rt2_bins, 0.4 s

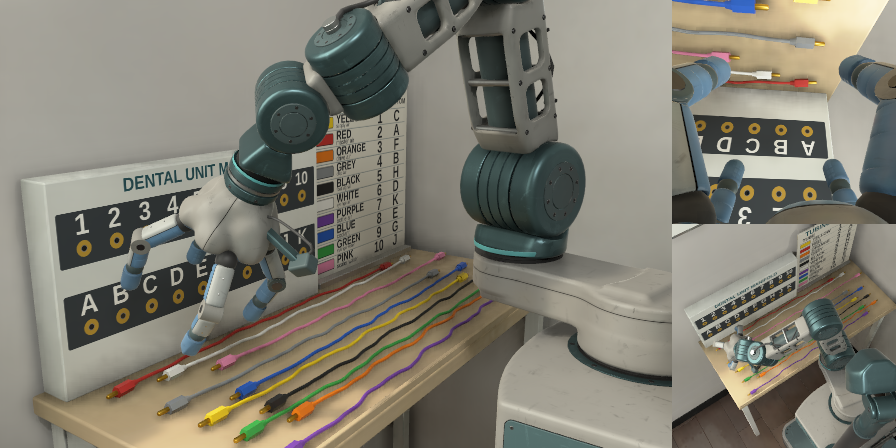R 495 249 960, 56 2 -83, 53 76 38, 125, tips 0 -72 158, 73 0 158, 0 72 157, -73 0 158. Camera -70 745 1212, 58 -79 -23, -81 -59 -1

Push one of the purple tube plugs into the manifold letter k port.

0 114 129 128 122 141 166 115 128 140 128 117 128 128 128 117 128 139 128 128
